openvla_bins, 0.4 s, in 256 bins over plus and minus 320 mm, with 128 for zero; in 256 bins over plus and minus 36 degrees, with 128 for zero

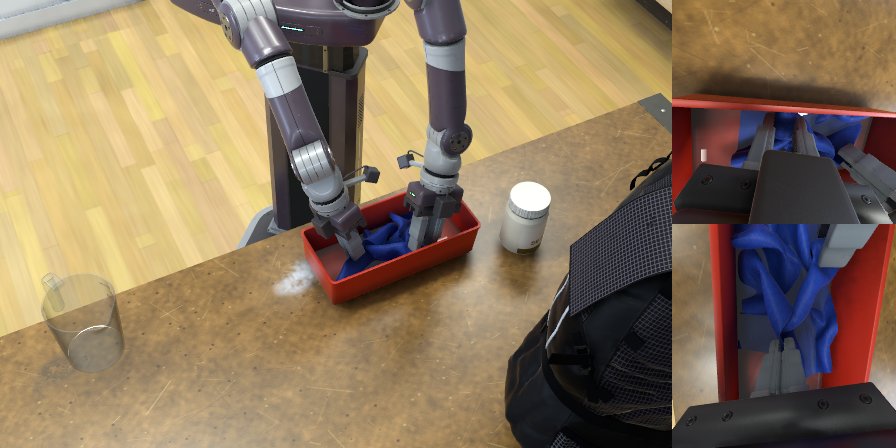R 34 48 1661, 33 69 65, 61 38 -70, 4. L 162 37 1664, -16 87 46, -87 9 -48, 25. Camera 2260, 0 -65 -76

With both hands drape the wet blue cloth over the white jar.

128 121 120 127 128 128 0 127 119 121 128 128 128 0
